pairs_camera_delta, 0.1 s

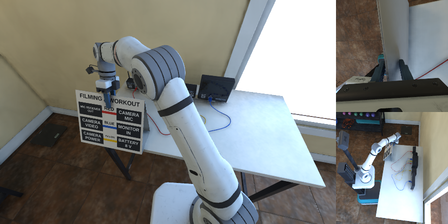R -269 -40 667, -8 88 47, 19 -45 87, 34. Base. Camera 1520, 0 -66 -75

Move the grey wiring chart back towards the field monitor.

position x=+0 y=-5 z=-5 rotation rx=+0.1 ry=+0.0 rz=+0.0 grip=-34 | base forward=+0 left=+0 turn_left=+0.0
